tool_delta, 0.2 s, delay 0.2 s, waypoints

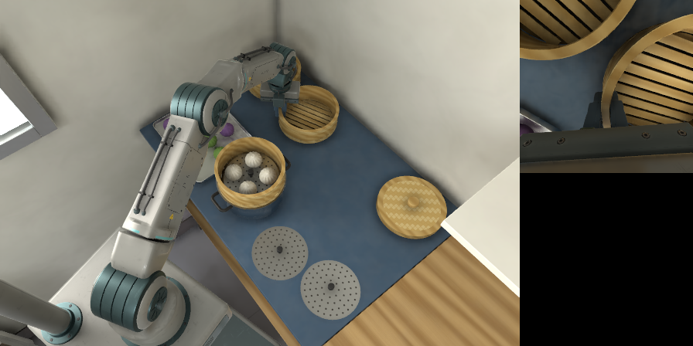R 9 1008 815, 0 100 0, 99 0 -14, 9. Camera 1042, -5 86 51, 100 5 0

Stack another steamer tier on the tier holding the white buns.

R493498466500500501491
